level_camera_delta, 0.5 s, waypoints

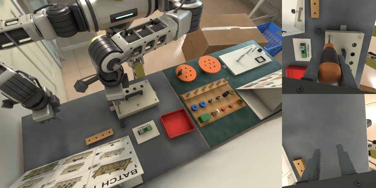R -308 539 191, 0 100 1, -40 0 92, 30. L -66 443 224, 0 100 0, -23 0 97, 29. Base. Camera 1451, 4 88 48, 100 -5 0

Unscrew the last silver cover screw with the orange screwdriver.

R500500500 L501499498500637500473 B500500500
